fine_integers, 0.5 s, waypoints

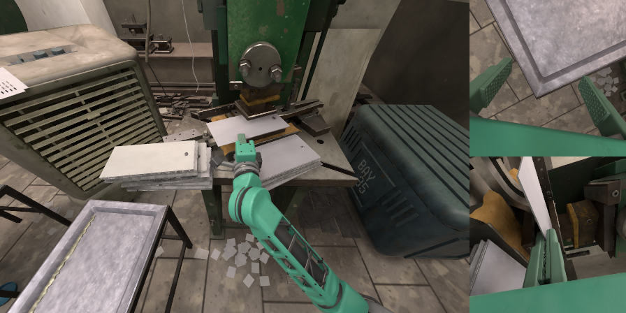R 523 -379 880, 72 -69 0, 0 0 100, 1. L 449 321 708, 34 0 -94, 0 -100 0, 104. Base. Head -47 47. Camera 254 -58 1229, 46 -50 -73, -73 -68 0
52311,-37911,87999,14788,6312,6320,81,44883,32075,70827,-30942,32,-5417,10400,0,0,0,-8254,8207

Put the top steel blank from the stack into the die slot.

56417,-40342,87795,14712,6309,6312,0,44917,32061,70847,-30951,32,-5408,10400,1,-5,1,-8251,8208
